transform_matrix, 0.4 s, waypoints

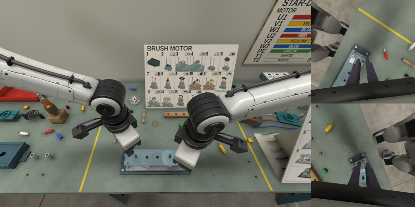R 302 -94 75, 0 0 -100, -85 53 0, 17. L 342 96 74, -1 0 -100, 78 63 0, 17. Base. Head 0 48. Camera 148 0 531, 67 0 -74, 0 -100 0
right matrix: -0.533 -0.846 0.003 0.302 -0.846 0.533 0.001 -0.094 -0.003 -0.002 -1.000 0.075; gripper: 0.017
left matrix: -0.631 0.776 -0.006 0.342 0.776 0.631 0.003 0.096 0.006 -0.002 -1.000 0.074; gripper: 0.017
base: 0.000 0.000 0.000
head: 0.000 0.839

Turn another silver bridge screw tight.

right matrix: -0.583 -0.813 0.003 0.303 -0.813 0.583 0.001 -0.094 -0.003 -0.001 -1.000 0.075; gripper: 0.000
left matrix: -0.678 0.735 -0.006 0.342 0.735 0.678 0.000 0.096 0.004 -0.005 -1.000 0.073; gripper: 0.023
